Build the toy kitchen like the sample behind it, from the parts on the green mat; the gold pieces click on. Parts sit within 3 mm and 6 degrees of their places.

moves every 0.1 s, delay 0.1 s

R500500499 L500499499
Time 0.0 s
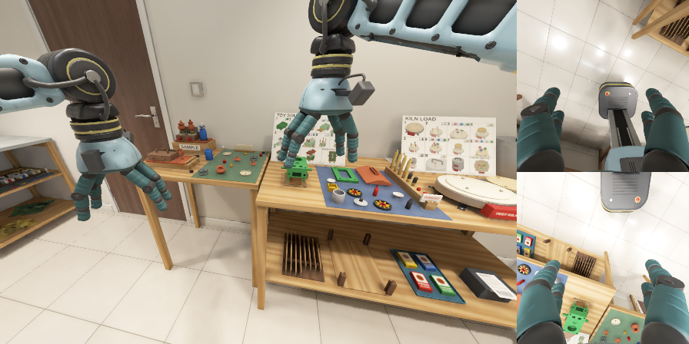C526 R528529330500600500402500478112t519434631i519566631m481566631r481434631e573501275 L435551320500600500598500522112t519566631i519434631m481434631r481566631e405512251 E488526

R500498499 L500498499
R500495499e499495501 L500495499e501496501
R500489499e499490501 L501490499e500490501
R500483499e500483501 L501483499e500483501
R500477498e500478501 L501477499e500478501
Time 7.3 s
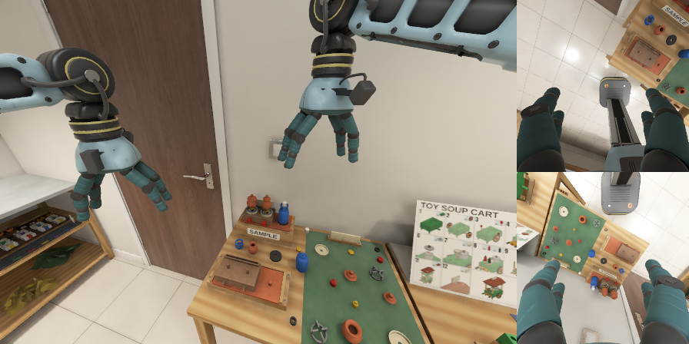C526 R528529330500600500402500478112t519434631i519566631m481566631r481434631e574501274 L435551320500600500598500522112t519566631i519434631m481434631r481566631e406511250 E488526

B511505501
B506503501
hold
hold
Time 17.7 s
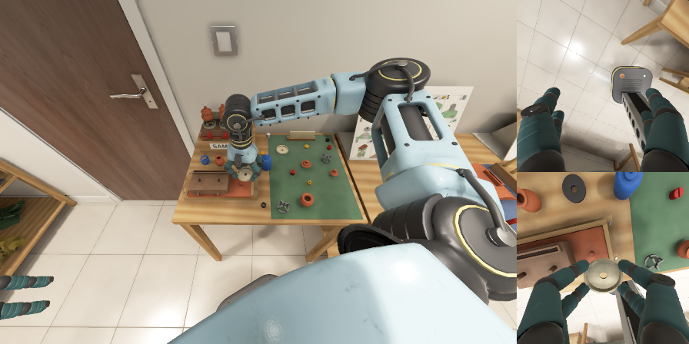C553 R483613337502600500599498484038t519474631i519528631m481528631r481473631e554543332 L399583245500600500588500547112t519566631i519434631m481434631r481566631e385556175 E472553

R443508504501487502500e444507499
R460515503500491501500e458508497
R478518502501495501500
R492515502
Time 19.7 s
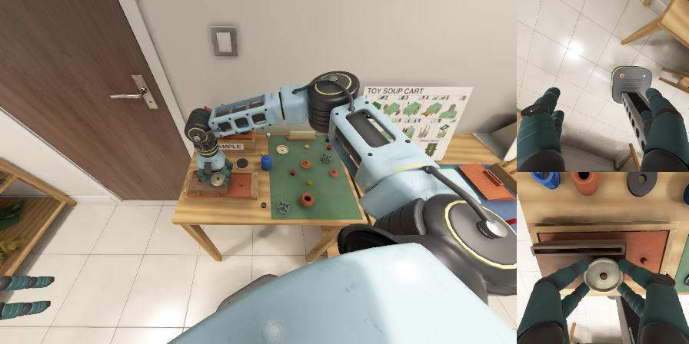C553 R463625338500600500600500499038t519474631i519528631m481528631r481473631e537549331 L399583245500600500588500547112t519566631i519434631m481434631r481566631e385556175 E472553

hold
hold
hold
R501495500
R501489500
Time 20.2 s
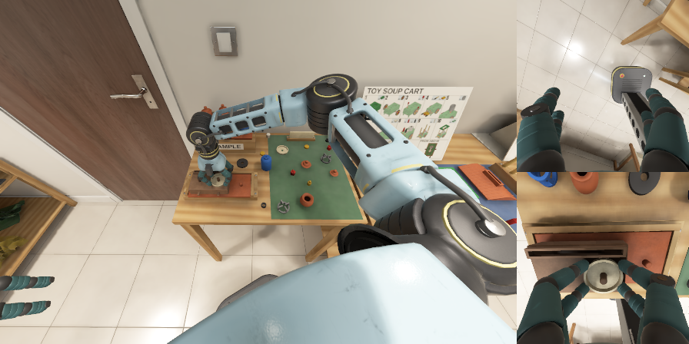C553 R463626339500600500600500499038t519474631i519528631m481528631r481473631e537550331 L399583245500600500588500547112t519566631i519434631m481434631r481566631e385556175 E472553

R501484500
R501484499
R501488499
hold
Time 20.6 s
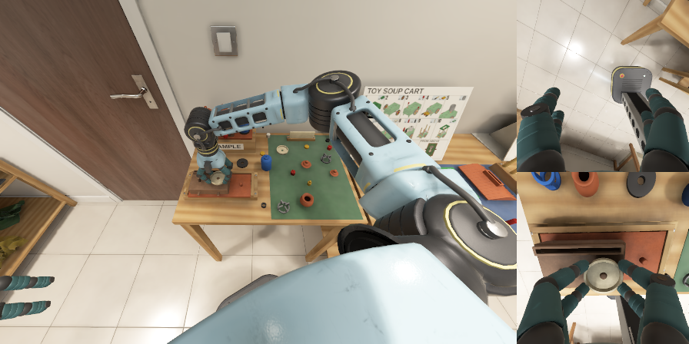C553 R463622339500600500600500499038t519474631i519528631m481528631r481473631e537547331 L399583245500600500588500547112t519566631i519434631m481434631r481566631e385556175 E472553

hold
hold
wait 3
R503499499
hold
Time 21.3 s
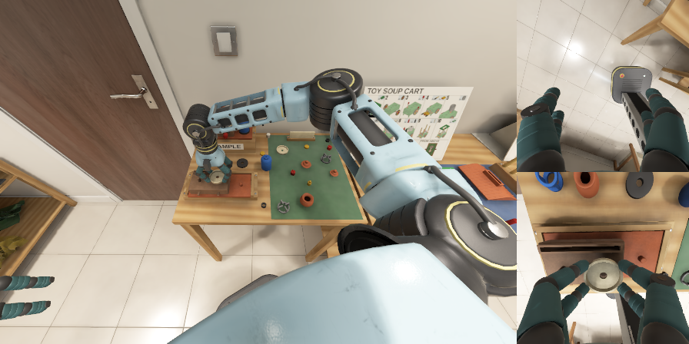C553 R463621339500600500600500499038t519474631i519528631m481528631r481473631e538547331 L399583245500600500588500547112t519566631i519434631m481434631r481566631e385556175 E472553

hold
hold
hold
R501500500499500500500
hold
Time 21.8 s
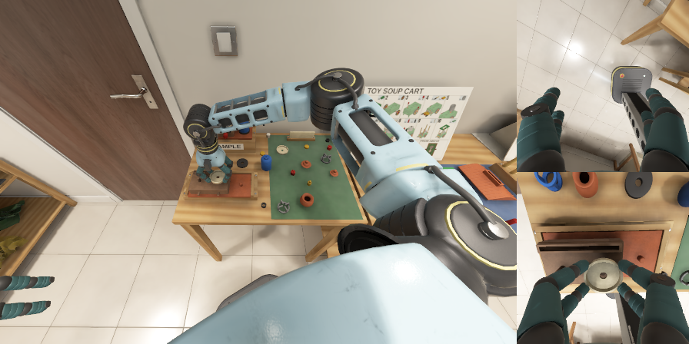C553 R464621339500600500600500499038t519474631i519528631m481528631r481473631e538547331 L399583245500600500588500547112t519566631i519434631m481434631r481566631e385556175 E472553

R500503500
R501506499
R501509499
R501511499
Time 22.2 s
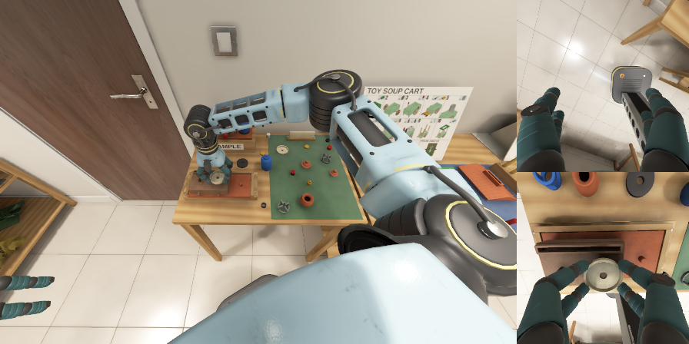C553 R464623338500600499600500499038t519474631i519528631m481528631r481473631e537548331 L399583245500600500588500547112t519566631i519434631m481434631r481566631e385556175 E472553

R501512500
R501511500
R501507500500500500500
hold
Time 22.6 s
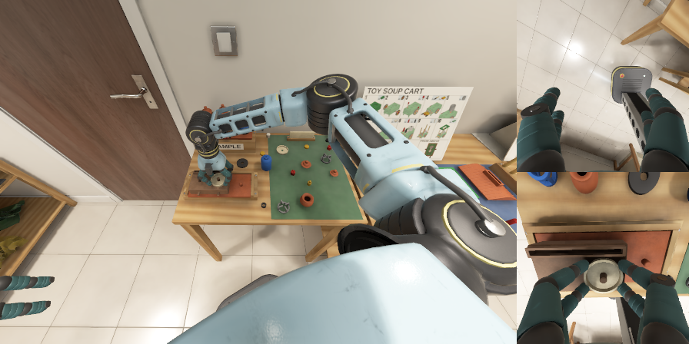C553 R463626339500600499600500499038t519474631i519528631m481528631r481473631e537550331 L399583245500600500588500547112t519566631i519434631m481434631r481566631e385556175 E472553

R502501499
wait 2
Rt500504499i501492498m501493498r501508498
R502500500t500501500i500497500m500497500r500503500
Rt500499500i500501500m500501500r500499500
R502498500t500497500i500503500m500503500r500497500
R502488499499499500500t500495500i500505500m500505500r500495500
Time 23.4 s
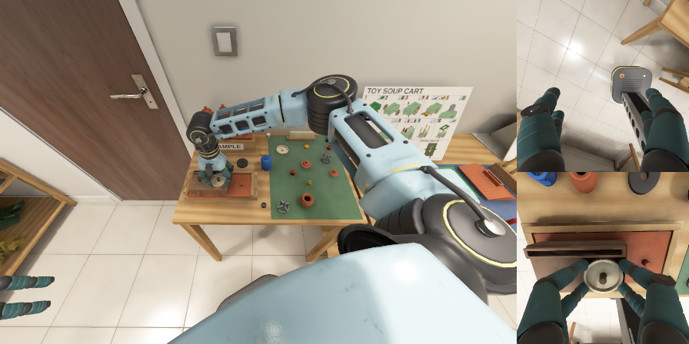C553 R464626339500600499600500499042t519472631i519530631m481530631r481471631e537550331 L399583245500600500588500547112t519566631i519434631m481434631r481566631e385556175 E472553

R506478497499498499500t500493500i500505500m500505500r500495500
R518473491497497499500t500495500i500502500m500502500
R532476485496495499500t500498500r500498500
R545485479494494499500
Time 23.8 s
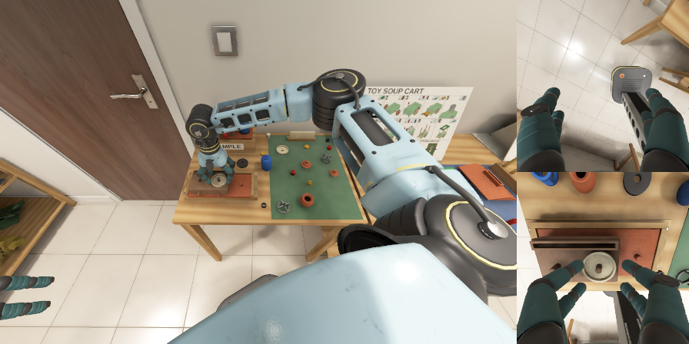C553 R468619336501600497600499502051t519467631i519533631m481533631r481467631e542546332 L399583245500600500588500547112t519566631i519434631m481434631r481566631e386556175 E472553

R554494476492492499500 L502499500
R558504474491492498500
R558510473491491498500e550502495
R557518473491491498500
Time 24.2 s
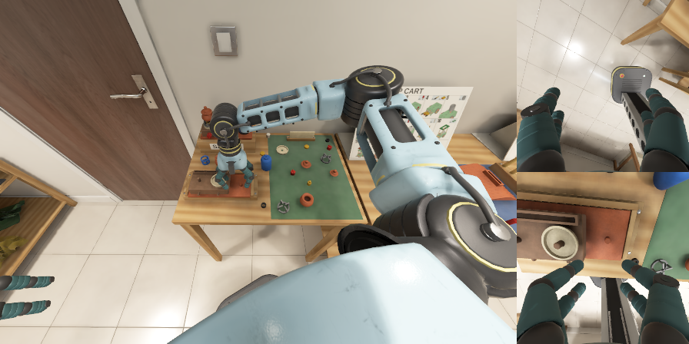C553 R486619328503599489599498512050t519467631i519533631m481533631r481467631e559546332 L399583245500600500588500547112t519566631i519434631m481434631r481566631e385556175 E472553

R554524475490491499500
R548533478491492499500
R539540482491493499500
R526540487493494499500
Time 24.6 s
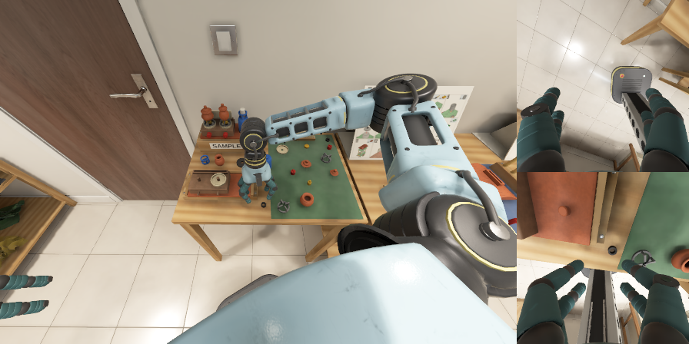C553 R502628321505598479598499521050t519467631i519533631m481533631r481467631e572550329 L399582245500600500588500547112t519566631i519434631m481434631r481566631e385556176 E472553

R515535492495495499500
R507522496
R503511499
hold
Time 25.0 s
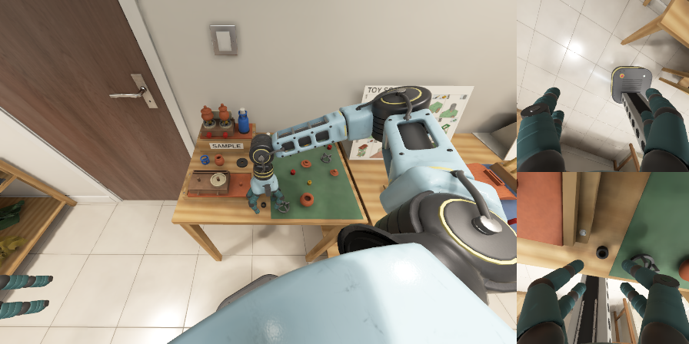C553 R506637319507597475597500525050t519467631i519533631m481533631r481467631e572554328 L399582245500600500588500547112t519566631i519434631m481434631r481566631e385556176 E472553

hold
hold
R500506500t500505500i500495500m500495500r500505500
R499513500500500501500
R499517500t500505500i500495500m500495500r500505500
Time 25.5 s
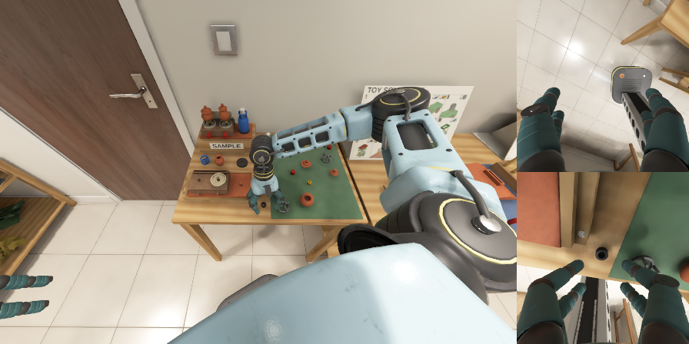C553 R506639319507597475597500526044t519470631i519531631m481531631r481469631e572555329 L399582245500600500588500547112t519566631i519434631m481434631r481566631e385556176 E472553

R500515500t500505500i500495500m500495500r500505500
R501510500t500502500i500498500m500498500r500502500
R501504500t500504499i500494499m500494499r500506499
Rt500507498i500489497m500489497r500511497
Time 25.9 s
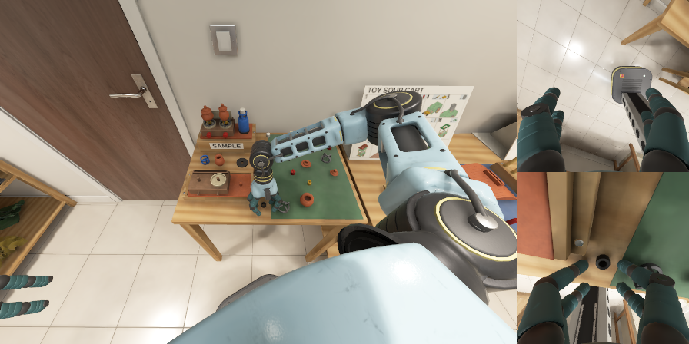C553 R505642319507597475597500525037t519474631i519527631m481527631r481473631e571556329 L399583245500600500588500547112t519566631i519434631m481434631r481566631e385556176 E472553

hold
Rt500505499i500489498m500491498r500509498
Rt500497502i500503502m500505502r500495502
Rt500495502
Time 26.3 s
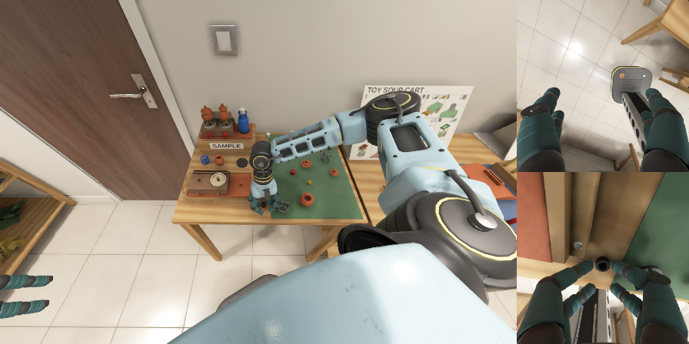C553 R505643319506597475597500526021t519480629i519518629m481517629r481483629e571556329 L399583245500600500588500547112t519566631i519434631m481434631r481566631e385556175 E472553

Rt500494502m500507502r500493502
R501501499t500509501i500492501m500493501r500507501
R501502498t500502499i500497499m500496499r500504499
Rt500506498i500492497m500491497r500509497
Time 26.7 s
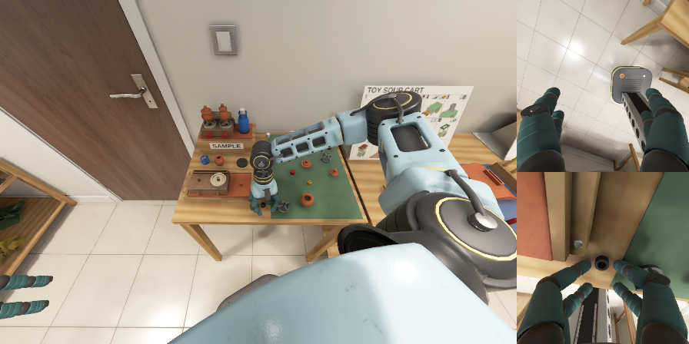C553 R505643319506597475597501526023t519480632i519519631m481520631r481480631e571556329 L399582245500600500588500547112t519566631i519434631m481434631r481566631e385556176 E472553

Rt500506498i500491497m500490497r500510497
Rr500508498
Ri500494499m500495499
hold
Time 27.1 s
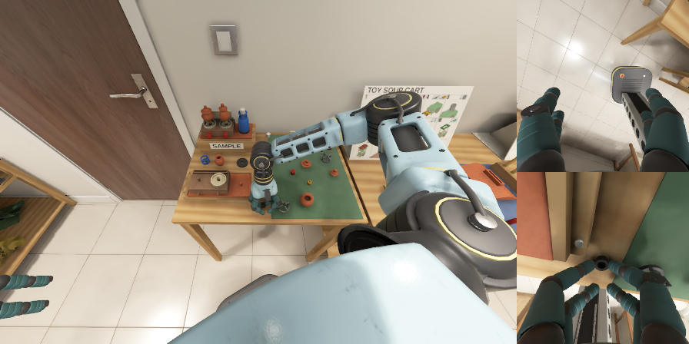C553 R505643319506597475597501526016t519482630i519515630m481510628r481489628e571556329 L399583245500600500588500547112t519566631i519434631m481434631r481566631e385556176 E472553

hold
Rt500505499
hold
R502493499500501499500
R501478499500502499500e502487500
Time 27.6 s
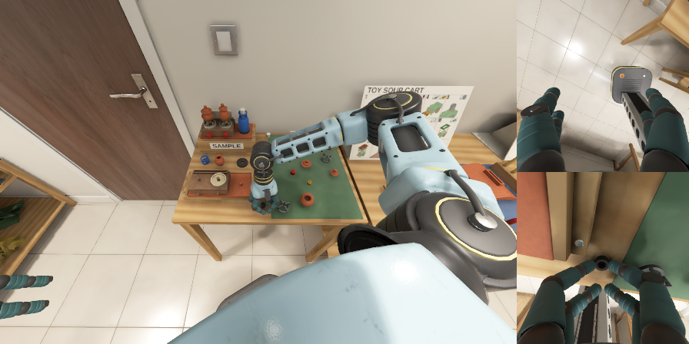C553 R505643319506597475597501526016t519483630i519515630m481510628r481490628e571556329 L399583245500600500588500547112t519566631i519434631m481434631r481566631e385556176 E472553

R496460501500503500500t500504499m500500501r500499501e505482499
R489446504500505500500t500502499i500497499m500502501r500497501e502478501
R478442508500507500500t500503499i500496499r500498501e491480503
R467445512500508499500i500495499m500501500r500499500e480480506
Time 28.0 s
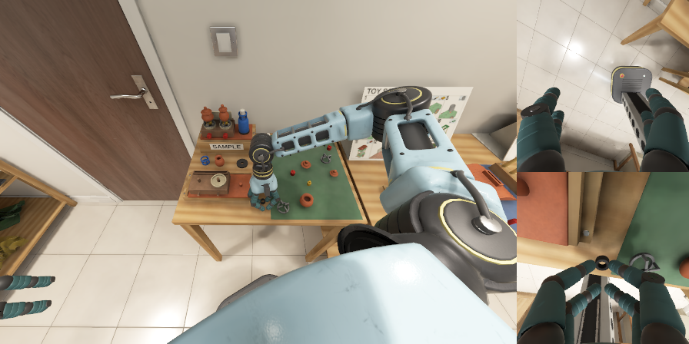C553 R503631320505597475598501521016t519483631i519515630m481511629r481489629e572551329 L399584245500600500588500547112t519566631i519434631m481434631r481566631e385556175 E472553

R456452516499509499500t500504499i500494498m500499500r500502500
R447461519499509500500t500505499i500493498m500498499
R441469520500509500500i500492497m500497499r500503499
R438479521500509501500
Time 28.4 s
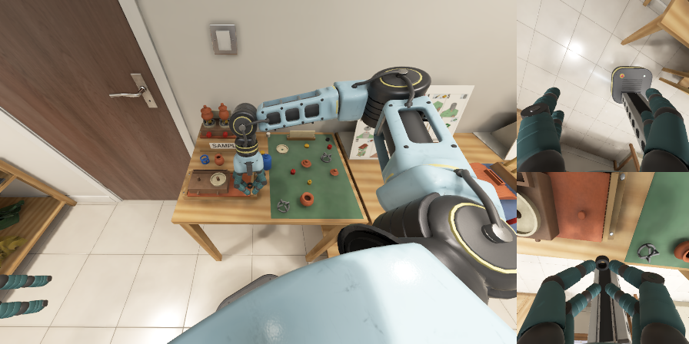C553 R488614325503597474599500511016t519484631i519515630m481510629r481490629e559544331 L399582245500600500588500547112t519566631i519434631m481434631r481566631e385555176 E472553

R440491521500508500500
R445503519500507501500i500492498
R458514515501506501500
R475521509
